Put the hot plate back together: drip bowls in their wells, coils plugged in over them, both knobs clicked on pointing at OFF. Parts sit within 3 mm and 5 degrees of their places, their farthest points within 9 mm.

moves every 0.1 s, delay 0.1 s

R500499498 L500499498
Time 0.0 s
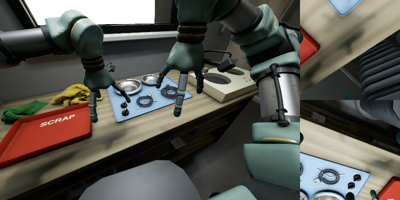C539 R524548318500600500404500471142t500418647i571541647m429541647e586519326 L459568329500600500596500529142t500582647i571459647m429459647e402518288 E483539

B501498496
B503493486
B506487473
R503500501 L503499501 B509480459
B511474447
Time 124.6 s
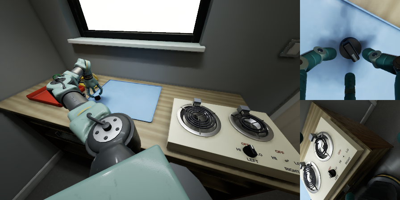C540 R667556245518574565480567429142t500418646i571541646m429541646e615539157 L391621414493599511436487575045t500530647i527484647m474485647e411561339 E564540

hold
hold
L499497497
hold
hold
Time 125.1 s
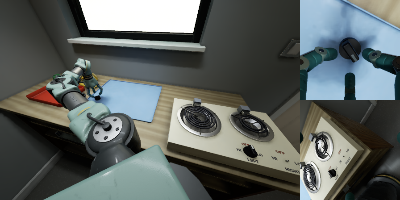C540 R667556245518574565480567428142t500418646i571541646m429541646e615539157 L391621414493599511436487576044t500530647i526485647m474485647e411561339 E564540

hold
hold
L500501499500499500500
L500503499
L500504499
L500505500499500500500
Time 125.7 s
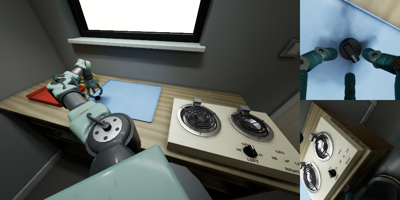C540 R667556245518574565480567428142t500418646i571541646m429541646e615539157 L391622414493599510435487575044t500530647i526485647m474485647e411562339 E564540

L500505500
L500505500
L500505499500500499500
L499505499
L499505498
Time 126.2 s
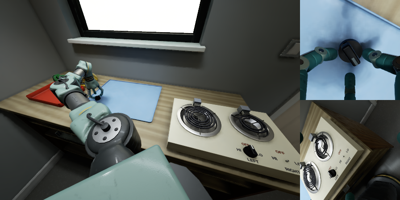C540 R667556245518574565480567428142t500418646i571541646m429541646e615539157 L392625415493599509435489575044t500530647i526485647m474485647e412563340 E564540

L500505499499500500500
L500505499
L500505499
L500505498500499499500
L500504498
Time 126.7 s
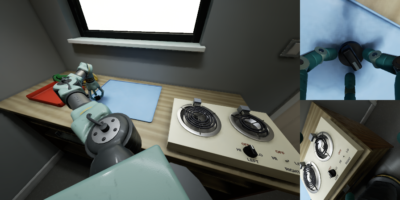C540 R667556245518574565480567428142t500418646i571541646m429541646e615539157 L392628415494599508435490575044t500530647i526485647m474485647e413564342 E564540

hold
L499499499
hold
hold
L499499499t500498500i498501500m502501500
L499500500500501500500t500495500i495503500m505503500
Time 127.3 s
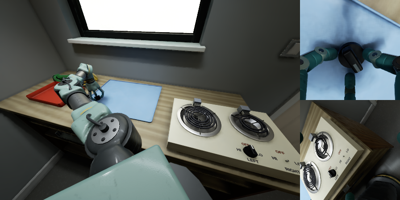C540 R667556245518574565480567428142t500418646i571541646m429541646e615539157 L392629415494599508434490575044t500530647i526485647m474485647e414565342 E564540

Lt500495500
Lt500495500i495503500m505503500
Lt500495500i495503500m505503500
L499498498t500495500i495503500m505503500
Lt500495500i495503500m505503500
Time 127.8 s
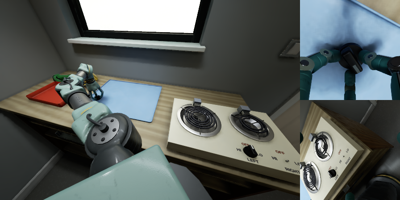C540 R667556245518574565480567428142t500418646i571541646m429541646e615539157 L391629415494600508435490575029t500522647i519489647m481489647e414565343 E564540

Lt500495500i497501500m502501500
Lt500493497i490506495m510505495
Lt500480489i474515483m526515483
Lt500469479i462522467m538522467
Lt500468478i459523463m541523463
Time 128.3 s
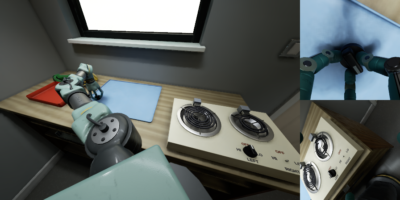C540 R667556245518574565480567429142t500418646i571541646m429541646e615539157 L391629415495600508435490575024t500517646i518490648m482490647e414565343 E564540

Li459524462
L499500500i470523471m531523470
L500493499i474522474m526522474
L500484497500499500500
L500471496e497489497
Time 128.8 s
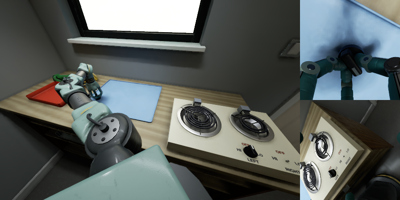C540 R667556245518574565480567428142t500418646i571541646m429541646e615539156 L392628415494600508435490575009t500515644i505490642m494490642e414565342 E564540

L500460497e498481499
L500447498t500470479i475523473m525523474e498473501
L500441498
L501442499t500471480
L500450499
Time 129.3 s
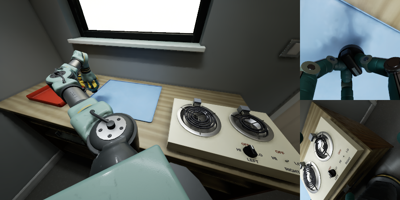C540 R667556245518574565480567428142t500418646i571541646m429541646e615539157 L391607414494600508434490575009t500515644i505490642m494490642e413555342 E564540

L500463499
L500475499
L500487499i476524474m525524474
L499494498
hold
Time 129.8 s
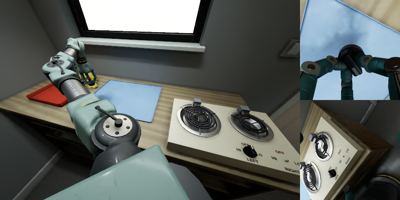C540 R667556245518574565480567428142t500418646i571541646m429541646e615539157 L392594415494600508434490575009t500515644i505490642m495490642e415545343 E564540

hold
Li476525473m524525473
hold
B507494500
B518483500
B529474500
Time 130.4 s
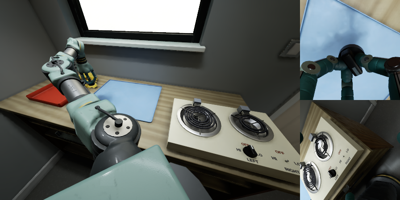C540 R667556245518574565481567428142t500418646i571541646m429541646e617539156 L392595414495600508434491575009t500516644i505491642m495491642e416545343 E564540

Lm523525474 B532471500
B529474500
Li477525474 B519483500
hold
L485508504500500499500
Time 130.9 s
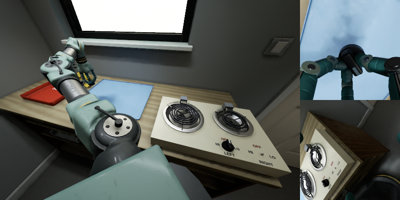C540 R667559245517574565479567429142t500418646i571541646m429541646e611539158 L391592415493599508434489575009t500516644i505491642m495491642e410545344 E564540

hold
L494502502
Lt500470480i478525474m522525475
hold
hold
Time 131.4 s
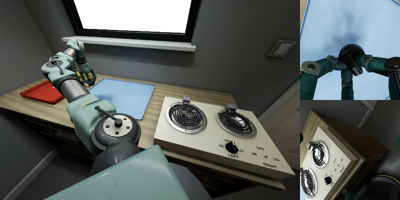C540 R668555245518574565481567428142t500418646i571541646m429541646e618539156 L393595414495600508434491575009t500516644i505491642m495491642e417545342 E564540

hold
hold
hold
Li479526475m521526475
R499499499 L500499499
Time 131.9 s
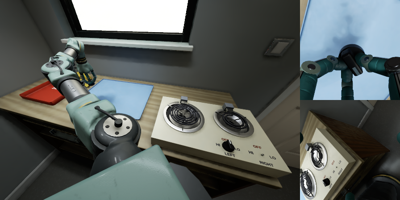C540 R667556245518574565480567429142t500418646i571541646m429541646e615539157 L391594414494599508434490575009t500516644i505491642m495491642e414545343 E564540

R499501499 L508497496
R496501499 L516497492
R489499501 L528498487500499500500
R483498503 L538499483500498499500
R478497505 L550499478500497499500i480526476m520526476
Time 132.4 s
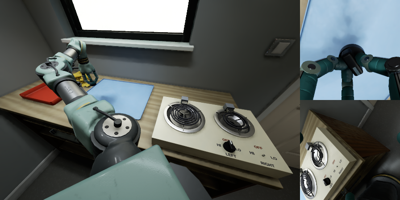C540 R665557246518574565480567428142t500418646i571541646m429541646e615539156 L396594413494599508434490575008t500516645i505492642m495492642e411545339 E564540

R475498506 L560499475499497499500e488506484
R474498506 L567499472499497499500e492507490
R475499506 L570498472499496499500i473521472m522528473e497509497
R477499505 L570498472499496499500i475519475m521528474
R479499504 L569499472499496499500i473521472m522528473
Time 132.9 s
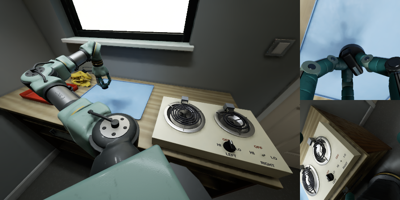C540 R655556249518574565480567428142t500418646i571541646m429541646e614539153 L424594402494600508430490571008t500517645i505492642m494492642e406548332 E564540

R483499503 L569499472499496499500
R487498502 L569499472499495498500e514510520
L569498472499495498500e519510525
L569498472499495498500e523511529
R499499499 L569499472499495499500e529509533
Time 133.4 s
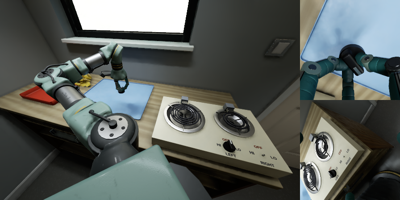C540 R648556251518574565480567428142t500418646i571541646m429541646e614539152 L456594390494600506425492566008t500517645i504492642m494492642e410551338 E564540

L568498472499494499500e537507537
L568500471499494499500
L568498471499494498500
L568498471499494498500
L567498470499494498500
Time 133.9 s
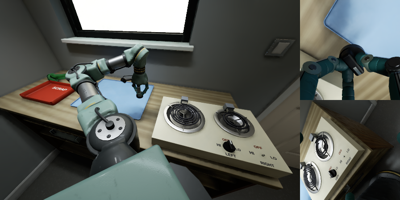C540 R647556251518574565480567428142t500418646i571541646m429541646e613539152 L488595377495600505419493559008t500517645i504492642m494492642e426555354 E564540

L566498468500494499500t501469480m522528473
L566497467500494499500
L565497465499494499500
L564496464499494498500
L563496462499494498500
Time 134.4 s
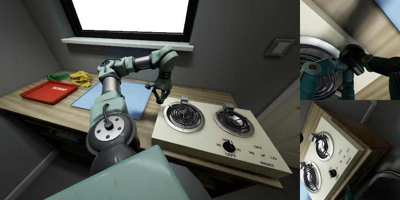C540 R647556251518574565480567428142t500418646i571541646m429541646e613539152 L520594363496600504414494551008t500517645i504492642m493493642e454554369 E564540

L562495461499494498500e576497508
L561495460499494499500e576497503
L561494459500494498500
L560495457500494498500t501469479m521528473
L559495456500494498500
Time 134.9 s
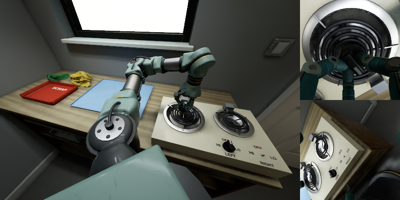C540 R647556251518574565480567428142t500418646i571541646m429541646e613539152 L549593346497600503410496543008t500517645i504492642m493493642e489552372 E564540

L559494456499495499500
L559494456499495499500t501468479
L559494457500495498500
L558494457500495498500
L558494457500496498500t501468479
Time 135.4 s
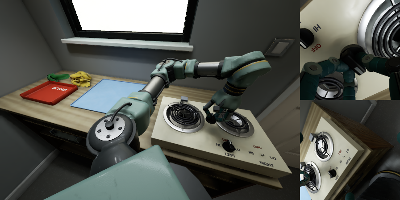C540 R647556251518574565480567428142t500418646i571541646m429541646e613539152 L577591326498600502406498534008t500518645i502492641m492494643e522552363 E564540

L558494457500496499500t501468479i477520473m523527473
L558494457500496499500t501468479i478519476
L557494458500496498500
L552495462
L544496468500498498500
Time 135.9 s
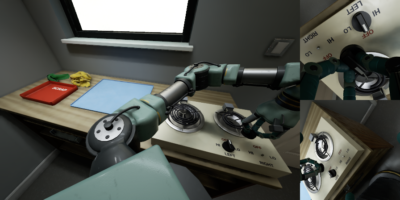C540 R647556251518574565480567429142t500418646i571541646m429541646e612539152 L605589306499600502404499528008t500518645i502492641m491494643e548548342 E564540

L532496477t501468479i479521476m523526474
L521496484500499499500
L511497492
hold
hold
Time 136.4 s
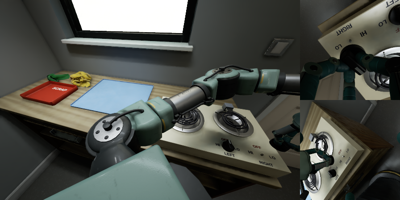C540 R646556251518574565480567429142t500418646i571541646m429541646e612539152 L620588295500600502403499526008t500518645i502492641m492494643e559545327 E564540

Lt501468479i479522476m523525475
hold
hold
Lt501468479i480523475m523524475
R499499500 L498499501
hold
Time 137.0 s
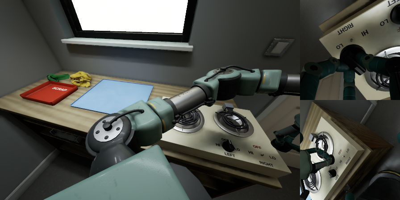C540 R646556251518574565480567429142t500418646i571541646m429541646e612539152 L621588295500600502403500526008t500518645i502492641m492494643e559545326 E564540

L498499502t501468479i480524475m523523476
hold
hold
hold
L498505500500501500500t501468479i481525475m523522477
L498512500500504500500
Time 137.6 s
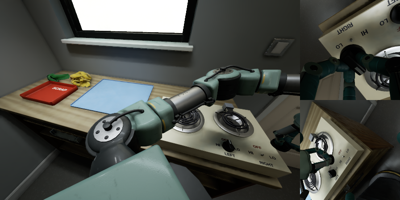C540 R647556251518574565480567429142t500418646i571541646m429541646e612539152 L621588296500600502403500526008t500518645i502492641m492494643e559545326 E564540

L499526501500510500500t501468479i481526475m523521477
L500535502500515501500t501468478i481526474
L499540502500515501500t501468478
L499536501500512501500t501468478m523520477
L499527501500507500500t501468479i481527474m523520478
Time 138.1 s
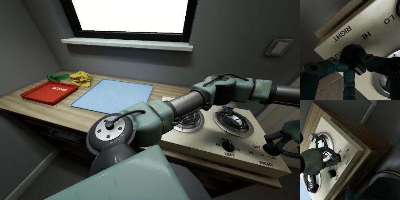C540 R647556251518574565480567429142t500418646i571541646m429541646e612539152 L621600296499600502409499541008t500518645i502492641m492494643e560553327 E564540

L498518500
R498498500 L498512500i479527471m530519471
L498510500
L498510501
L498511501t501468478i476520473
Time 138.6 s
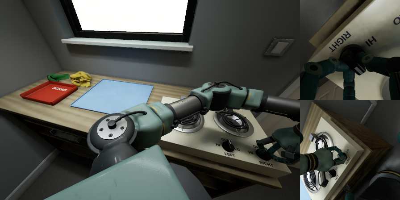C540 R647556251518574565480567429142t500418646i571541646m429541646e612539152 L621610296499600502411498546008t500518645i502492641m492493643e559560328 E564540

L497513501t501468478i475520472
L498516501t501468479i476521473
Lt500470480
Lt500470481
hold
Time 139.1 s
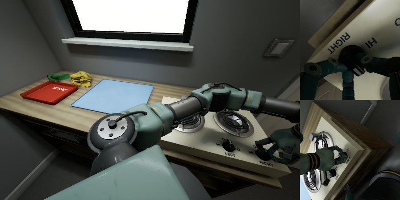C540 R647556251518574565480567429142t500418646i571541646m429541646e614540153 L622611296500600503411499546009t500516644i502490641m492492643e561561328 E564540

hold
hold
L498506500t500477487i480516481m524517480
L498498500t500492497i493507495m509506495
L498497500t500501500i501500500m499500500
L498496500t500502500i501499500m499499500
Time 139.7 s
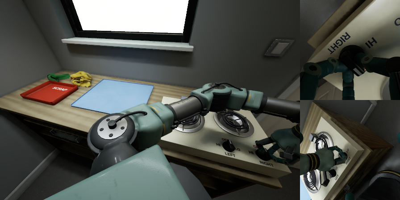C540 R648556251518574565480567429142t500418646i571541646m429541646e613540153 L622611296499600503411498546009t500517644i502490642m492492643e560560327 E564540

L497491500t500502499i502499500m498498500
L497482500t500503499i503498500m497498500
L495467500t500514501i518493503m486493502
L493454499t500523502i530489503m477489503
L486442499t500526502i532488503m473487502
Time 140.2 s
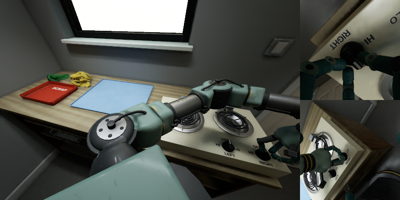C540 R647556251518574565480567429142t500418646i571541646m429541646e612539152 L621605296499600502411498546022t500524644i508487643m486489644e559556328 E564540

L478436498t500516501m480491501
L473439498t500507500i512496500e491463506
L473448498t500501500i505499500
L478463498
L484476499
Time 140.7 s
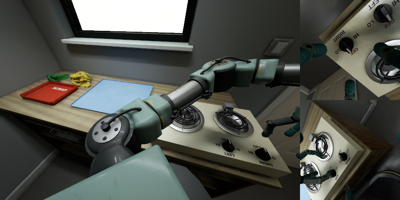C540 R647556251518574565480567429142t500418646i571541646m429541646e612539152 L612579295500600502411499546078t500548646i540476646m460477646e555539331 E564540

L491488500
L496495500
hold
hold
hold
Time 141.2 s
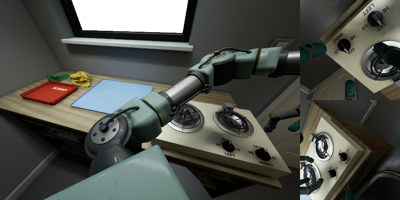C540 R647556251518574565480567429142t500418646i571541646m429541646e612539152 L609572294499600502411498546079t500548646i541476646m459476646e554534332 E564540

hold
hold
hold
hold
hold
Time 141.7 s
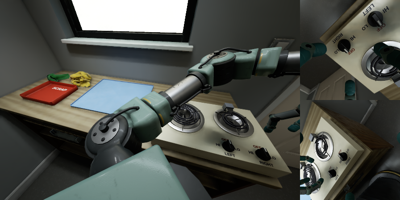C540 R647556251518574565480567429142t500418646i571541646m429541646e612539152 L609573294499600502411498546079t500548646i541476646m459476646e554534332 E564540

hold
hold
hold
hold
hold
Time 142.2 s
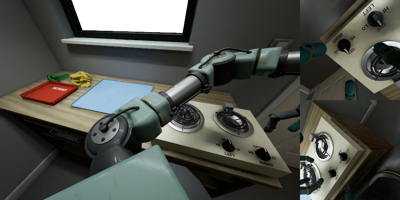C540 R647556251518574565480567429142t500418646i571541646m429541646e612539152 L609573294499600502411498546079t500548646i541476646m459476646e554534332 E564540

done
